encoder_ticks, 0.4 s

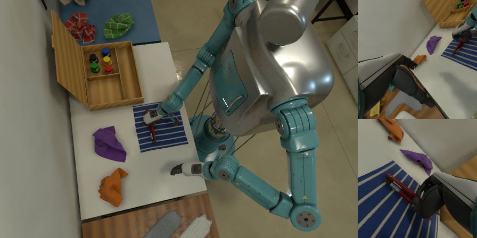R joints 13 1 -44 73 -22 -54 53, 417 -35 27, 0 -1 -100, 100 1 0, 0, tips 18 35 106, 19 55 108, 7 44 65. L joints -11 63 -15 138 30 -62 38, 328 271 243, -1 -1 -100, -97 25 1, 96, tips 15 12 123, 21 -106 124, 4 -106 125. Torso joints 452. Base. Camera 531 404 1275, -20 -33 -92, -96 23 12
2193,2062,1546,2879,1803,1429,2655,0,18,35,106,19,55,108,7,44,65,1927,2762,1880,3623,2390,1341,2486,96,15,12,123,21,-106,124,4,-106,125,452,0,0,2048

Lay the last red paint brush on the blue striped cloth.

2201,2048,1548,2817,1785,1473,2679,0,18,38,105,19,52,106,7,44,65,1926,2762,1880,3622,2390,1342,2485,96,15,12,123,21,-106,124,4,-106,125,452,0,0,2048
